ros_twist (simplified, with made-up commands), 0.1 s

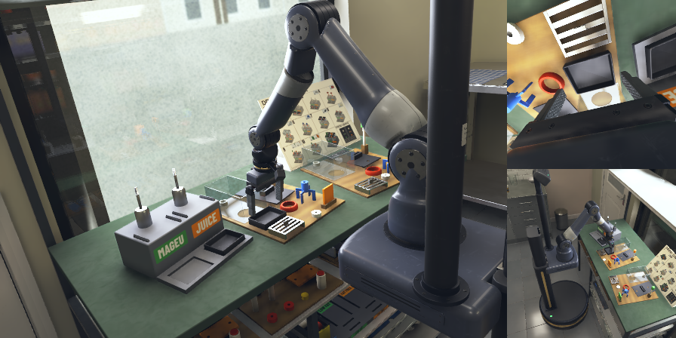R 537 50 66, 14 1 -99, -9 100 0, 107. Base. Camera -348 718 620, 75 -55 -37, -62 -77 -13

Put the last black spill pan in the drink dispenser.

twist: {linear: {x: 0.002, y: 0.010, z: -0.070}, angular: {x: 0.00, y: 0.00, z: 0.00}}
gripper: {position: 0.107}
cmd_vel: {linear: {x: 0.000, y: 0.000}, angular: {z: 0.00}}
